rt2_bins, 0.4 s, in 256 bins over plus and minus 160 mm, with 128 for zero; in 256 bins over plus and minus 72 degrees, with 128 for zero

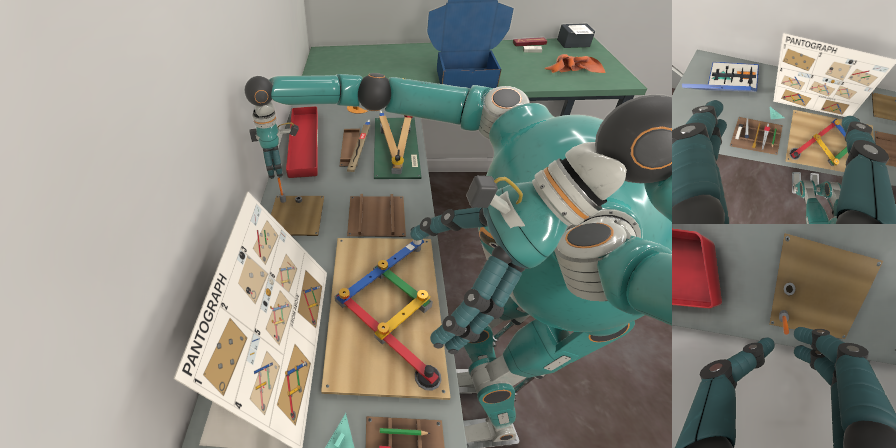R 667 -308 123, -1 2 -100, -16 99 2, 21, tips 0 -19 146, 12 19 146, -12 19 147. L 378 376 435, 68 -2 -74, 3 -100 6, 126, tips 0 75 145, 12 -74 147, -12 -74 147. Base. Camera 475 678 809, 2 -73 -68, -100 3 -6

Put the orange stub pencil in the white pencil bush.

0 128 131 107 128 128 128 211 128 128 128 128 128 128 128 128 128 128 128 128 128 128 128 0 128 128 128 128 128 128 128 128 128 128 128 128
